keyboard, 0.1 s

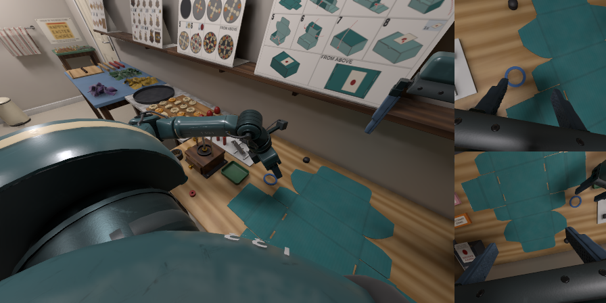R 321 169 200, 0 100 0, -72 0 69, 110. L 158 404 339, 48 87 8, 25 -5 -97, 70. Base. Head 44 44. Camera 532, 0 70 71, 100 0 0

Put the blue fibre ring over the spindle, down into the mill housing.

L> d3 r2 w2 i1
